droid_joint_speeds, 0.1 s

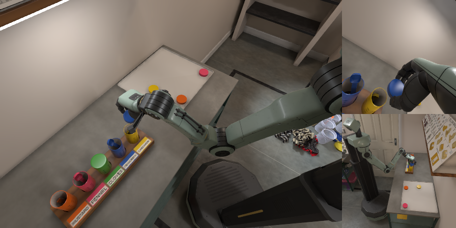R joints -71 28 113 -31 -102 26, 364 533 190, 15 7 -99, 88 45 16, 52, tips 19 20 149, 31 91 150, 7 91 149, -14 52 68. Torso joints 584. Base. Camera -76 526 822, 52 -20 -83, -31 -95 4

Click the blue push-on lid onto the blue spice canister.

[-0.20, 0.12, -0.28, 0.10, 0.29, 0.04, 0.68, 0.000, 0.000, 0.000, 0.000, 0.000, 0.000, 0.000, 0.000, 0.000, 0.000, 0.000, 0.000, 0.000, 0.000, 0.000, 0.00]
